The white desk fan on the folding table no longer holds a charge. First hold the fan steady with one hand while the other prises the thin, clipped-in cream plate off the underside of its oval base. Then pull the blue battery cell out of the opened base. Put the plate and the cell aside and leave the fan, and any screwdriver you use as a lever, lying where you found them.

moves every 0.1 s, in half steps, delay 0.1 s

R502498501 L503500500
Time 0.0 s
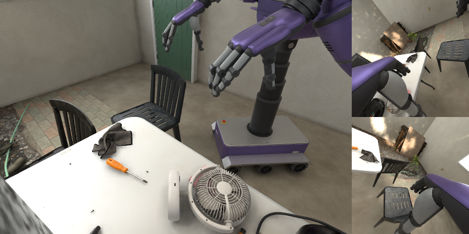C536 R507579527500600500400500497168t526482716i537682718m507683719r478684713l451681680e533508649 L554576395500600500600500504168t526518716i537318718m507317719r478316713l451319680e667587361

R503498500 L503498500t500501500i500498500
Lt500507497i500489495m500495497r500498499
Lt500516492i500482489m500488492r500491494l500494497
Lt502520489i500480487m500482488r500482488l500486491
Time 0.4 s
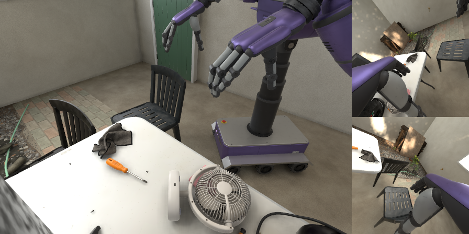C536 R507579527500600500400500497168t526482716i537682718m507683719r478684713l451681680e533508649 L554576395500600500600500504168t527526713i537309715m507311715r478313711l451318679e667587361

Lt499514491i500485488m500490491r500488491l500480485
Lt499510493i500490491m500488491r500487490l501486489
Lt493504497i500496496r500491493
Lt500503498i500499498l499494495
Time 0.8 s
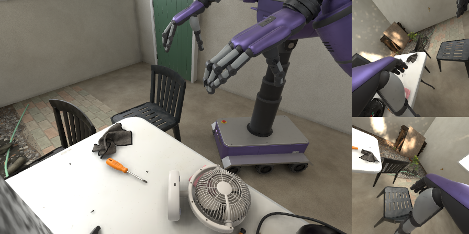C536 R507579527500600500400500497168t526482716i537682718m507683719r478684713l451681680e533508649 L554576395500600500600500504168t525543702i537294701m507294703r478294697l452302667e667587361

Lt502501499r500498499
L494508479499490502500
L481524446499476502500
L474538424500466503500
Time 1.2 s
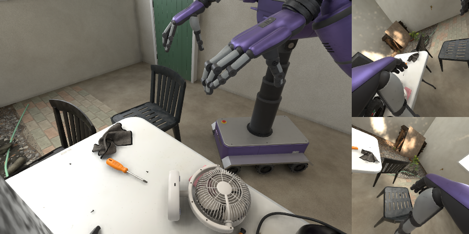C536 R507579527500600500400500497168t526482716i537682718m507683719r478684713l451681680e533508649 L553577392500600499600500509168t527543702i537294701m507293702r478292696l451297663e667587361

L469542417499464504500
L471540418498464506500
L472538420496464505500
L471538418495464506500
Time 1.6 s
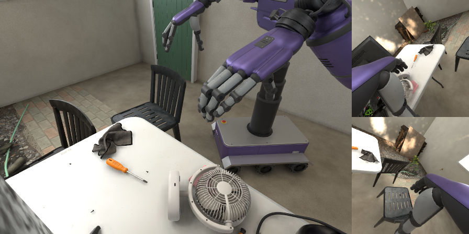C536 R507579527500600500400500497168t526482716i537682718m507683719r478684713l451681680e533508649 L545587373500600500592500538168t527543702i537294701m507293702r478292696l451297663e670590364

L469538417495464506500
L471538418493466505500
L471538418493466505500
L469538417493464508500
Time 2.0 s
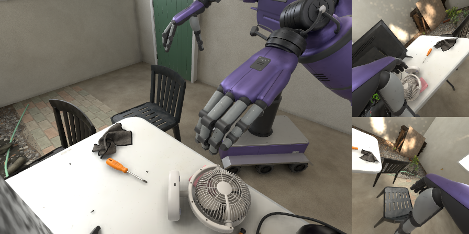C536 R507579527500600500400500497168t526482716i537682718m507683719r478684713l451681680e533508650 L538596355499600499579502561168t527543702i537294701m507293702r478292696l451297663e668591364

L469540417493464508500
L471544421493466508500
L472554425495470506500
L479562439493480505500e483508507
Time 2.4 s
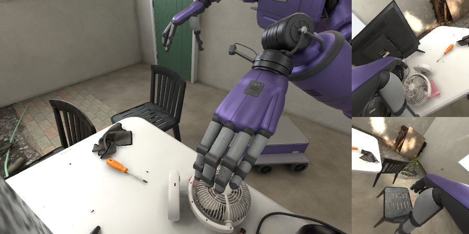C536 R507579527500600500400500497168t526482716i537682718m507683719r478684713l451681680e533508650 L531606338498600497561504579168t527543702i537294701m507293702r478292696l451297663e664592364

L487568457493490505500e496514510
L494560473e504520514
L498548485e501520514
L499528492e495512509
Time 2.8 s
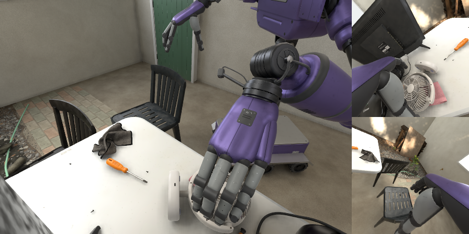C536 R507579527500600500400500497168t526482716i537682718m507683719r478684713l451681680e533508649 L529619331497600496558505582168t527543702i537294701m507293702r478292696l451297663e666595367

Le489504504
L503500500
hold
hold
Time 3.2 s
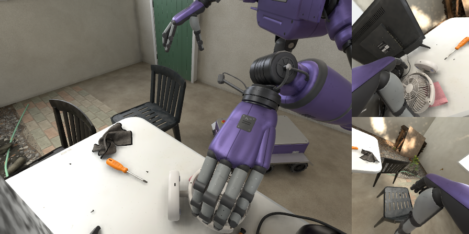C536 R507579527500600500400500497168t526482716i537682718m507683719r478684713l451681680e533508649 L529621330496600494558507581168t527543702i537294701m507293702r478292696l451297663e667596367

L492512493
L480528480503500500500
L480542480504500498500
L492542488
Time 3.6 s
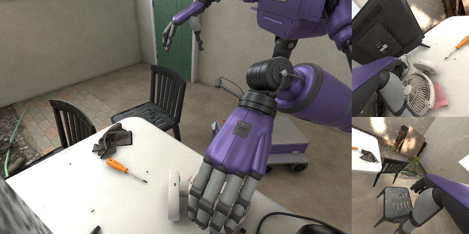C536 R507579527500600500400500497168t526482716i537682718m507683719r478684713l451681680e533508650 L525626327498600496558504582168t527544702i537294701m507293702r478292696l451297663e664596367

L501532498
L504522501
L504514501
hold
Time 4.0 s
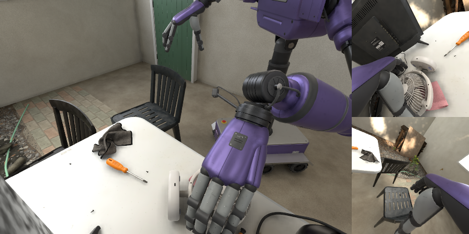C536 R507579527500600500400500497168t526482716i537682718m507683719r478684713l451681680e533508649 L525632327497600496558505582168t527544702i537294701m507293702r478292696l451297663e666598369

hold
hold
hold
hold
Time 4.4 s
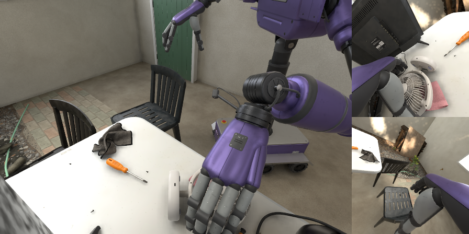C536 R507579527500600500400500497168t526482716i537682718m507683719r478684713l451681680e533508649 L525632327497600496558505582168t527544702i537294701m507293702r478292696l451297663e666598369

hold
hold
L504498501
hold
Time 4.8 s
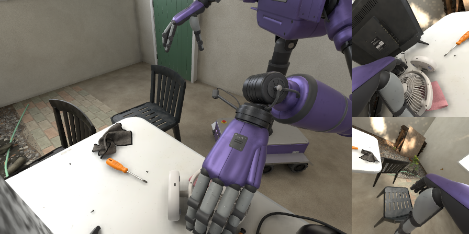C536 R507579527500600500400500497168t526482716i537682718m507683719r478684713l451681680e533508649 L525632327497600496558505582168t527544702i537294701m507293702r478292696l451297663e666598369

hold
Lt500499500i500501501m500501501r500501501l500503503
Lt500492504i500509508m500509508r500510508l500513510
Lt500487507i500512510m500512510r500513510l500515512
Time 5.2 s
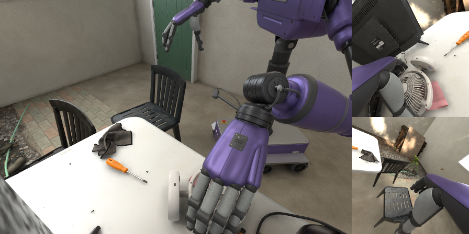C536 R507579527500600500400500497168t526482716i537682718m507683719r478684713l451681680e533508649 L525632327497600496558505582168t527543702i537294702m507293703r478293697l451300666e666598369

Li500513509m500513509r500513509l499515510
Lt500495503i500513508m500513508r500512508
Li500512507m500512507r500511507
Lt500494504i500504503m500505503r500505503
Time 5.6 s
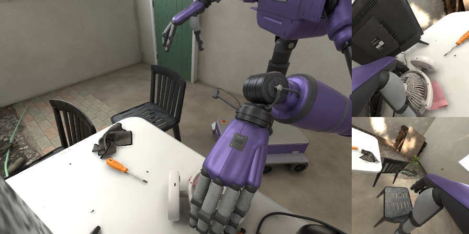C536 R507579527500600500400500497168t526482716i537682718m507683719r478684713l451681680e533508649 L525632327497600496558505582168t526530709i537313716m507313717r478312711l452324683e666598369

Lt500492505i500499500m500504502r500504502l499495497
Lt500493505i500501501m500501501
Lt500495500i500508503m500504501
Lt500485502i500514505m500508501r500507500l499499500
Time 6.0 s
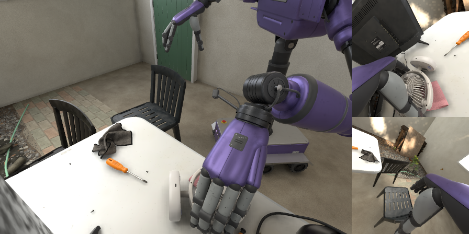C536 R507579527500600500400500497168t526482716i537682718m507683719r478684713l451681680e533508649 L525632327497600496558505582168t526524714i537315717m507316719r478316713l452325683e666598369

Lt500476504i500517505m500510501
Lt500476505i500516505m500509501
Lt500476505r500504501
hold
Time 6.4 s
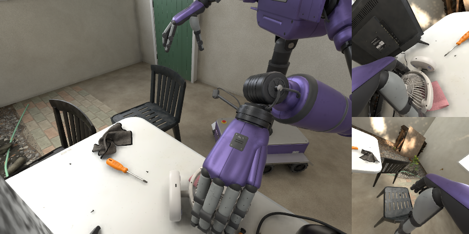C536 R507579527500600500400500497168t526482716i537682718m507683719r478684713l451681680e533508649 L525632327497600496557506582168t526522713i537317718m507319719r478322713l451324683e666598370

hold
L502492501
L502484501
L502478501
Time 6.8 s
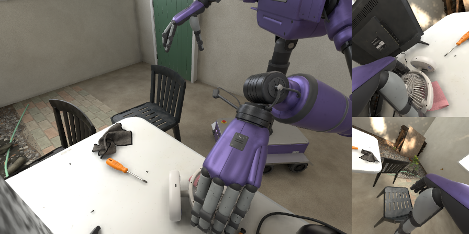C536 R507579527500600500400500497168t526482716i537682718m507683719r478684713l451681680e533508649 L525631327497600496557505582168t527522713i537317718m507319719r478322713l451324683e666598369

L503472500
L503470500
L503470500
L502480501e477488490
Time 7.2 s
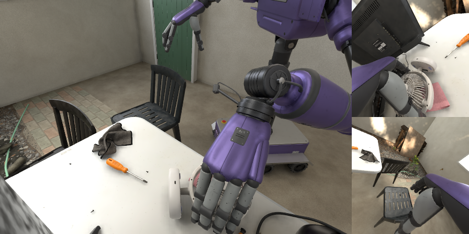C536 R507579527500600500400500497168t526482716i537682718m507683719r478684713l451681680e533508649 L526626327497600496558505582168t526522713i537317718m507319719r478322713l451324683e665596368

hold
hold
Lt499475505i498514504
R504500495499498502500 L500496506500502503500
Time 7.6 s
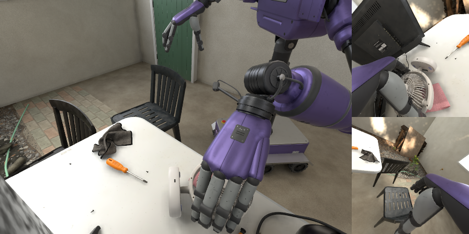C536 R507579527500600500400500497168t526482716i537682718m507683719r478684713l451681680e533508649 L525626327498600496558505582168t526522713i537317718m507319719r478322713l451324683e665595367

R511516475497486503500 L488492529500512503500
R519534451495474506500 L475490555499522502500
R524544436495468509500 L468490570499528502500
R524544433492466509500e498540496 L466492572500528503500
